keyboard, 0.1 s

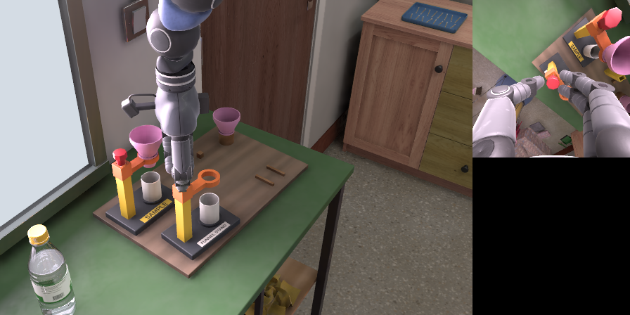R -85 611 739, 0 100 0, -16 0 99, 27, tips 0 -25 176, 15 24 178, -15 25 178. Base. Camera 804, 1 62 79, 100 -2 0

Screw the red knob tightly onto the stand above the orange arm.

> q8 x4
